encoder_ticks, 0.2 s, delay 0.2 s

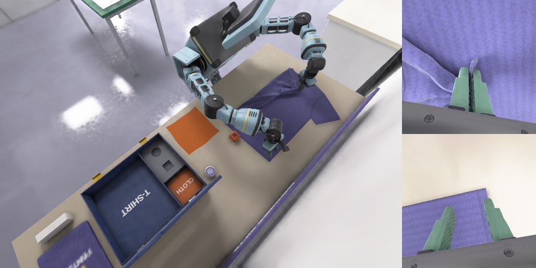R joints 131 24 -101 53 91 -73 30, 741 -242 862, 29 -1 -96, -1 -100 1, 40. L joints 136 42 -108 87 100 -81 109, 586 268 837, 0 0 -100, 91 -41 0, 4. Torso joints 302. Base. Camera 785 -739 1850, -37 26 -89, 68 73 -6
3534,2320,903,2651,3082,1217,2392,40,3601,2525,820,3036,3189,1121,3284,4,302,0,0,2048

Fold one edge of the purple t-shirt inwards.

3532,2320,903,2652,3082,1219,2392,40,3619,2546,810,3078,3192,1121,3308,0,304,0,0,2048
